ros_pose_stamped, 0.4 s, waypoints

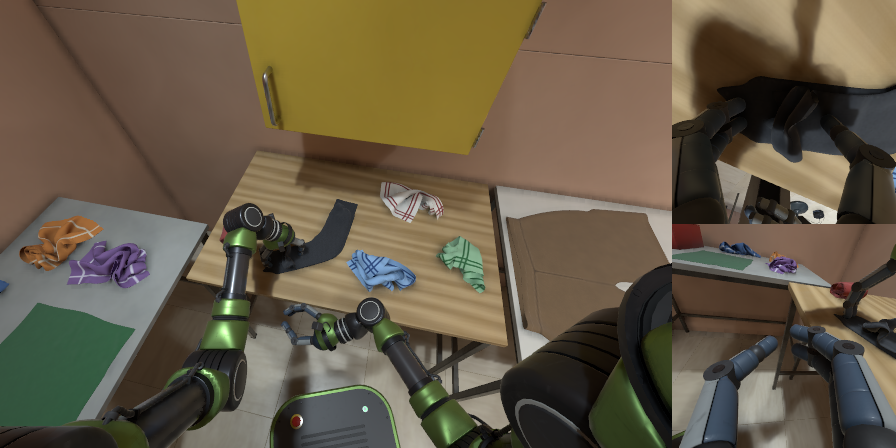R 366 80 800, 48 85 -21, 87 -42 26, 14, tips 0 -16 145, 12 15 147, -12 15 147. L 565 82 798, 1 1 -100, 17 -99 -1, 82, tips 0 50 146, 12 -49 147, -12 -49 147. Base. Head -9 54. Camera 104 -11 1596, 57 -9 -81, -15 -99 0
right_pose: {position: {x: 0.3663, y: 0.0797, z: 0.8003}, orientation: {x: -0.612, y: -0.479, z: -0.580, w: 0.244}}
right_gripper: {position: 0.0138}
right_thumb: {thumb_x: 0.0000, thumb_y: -0.0158, thumb_z: 0.1454}
right_index: {index_x: 0.0115, index_y: 0.0151, index_z: 0.1467}
right_middle: {middle_x: -0.0115, middle_y: 0.0151, middle_z: 0.1468}
left_pose: {position: {x: 0.5648, y: 0.0817, z: 0.7984}, orientation: {x: -0.996, y: -0.085, z: -0.003, w: 0.004}}
left_gripper: {position: 0.0824}
left_thumb: {thumb_x: 0.0000, thumb_y: 0.0501, thumb_z: 0.1457}
left_index: {index_x: 0.0115, index_y: -0.0494, index_z: 0.1466}
left_middle: {middle_x: -0.0115, middle_y: -0.0493, middle_z: 0.1466}
base: {forward: 0.0000, left: 0.0000, turn_left: 0.000}
head: {pan: -0.152, tilt: 0.951}

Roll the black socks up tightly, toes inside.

right_pose: {position: {x: 0.3668, y: 0.0797, z: 0.8001}, orientation: {x: -0.613, y: -0.479, z: -0.580, w: 0.244}}
right_thumb: {thumb_x: 0.0000, thumb_y: -0.0166, thumb_z: 0.1460}
right_index: {index_x: 0.0115, index_y: 0.0152, index_z: 0.1468}
right_middle: {middle_x: -0.0115, middle_y: 0.0155, middle_z: 0.1463}
left_pose: {position: {x: 0.5644, y: 0.0795, z: 0.7951}, orientation: {x: -0.996, y: -0.085, z: 0.001, w: 0.012}}
left_gripper: {position: 0.0748}
left_thumb: {thumb_x: 0.0000, thumb_y: 0.0461, thumb_z: 0.1454}
left_index: {index_x: 0.0115, index_y: -0.0467, index_z: 0.1466}
left_middle: {middle_x: -0.0115, middle_y: -0.0453, middle_z: 0.1466}
base: {forward: 0.0002, left: 0.0000, turn_left: 0.000}
head: {pan: -0.152, tilt: 0.949}
